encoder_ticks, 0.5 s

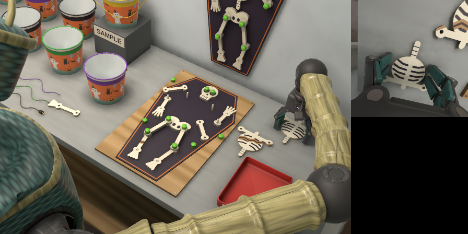R joints 96 31 76 72 98 81 32, 921 -181 15, 0 0 -100, -14 99 0, 88. Torso joints 512. Camera -102 -589 1057, 53 47 -70, 70 -71 5
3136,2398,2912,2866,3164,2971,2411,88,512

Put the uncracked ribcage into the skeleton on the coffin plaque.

3135,2395,2912,2859,3164,2969,2408,43,512
